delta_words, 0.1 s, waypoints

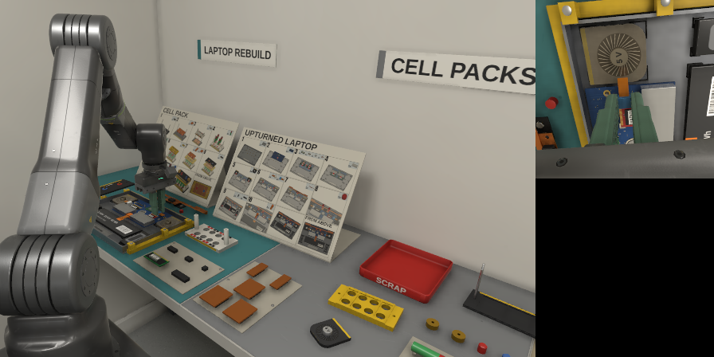R -312 508 1048, 0 100 1, -64 0 -77, 13. Base. Camera 553, 1 35 93, 100 -3 0

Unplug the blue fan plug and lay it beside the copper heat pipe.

R up 12 cw 1 close 13 B500500500
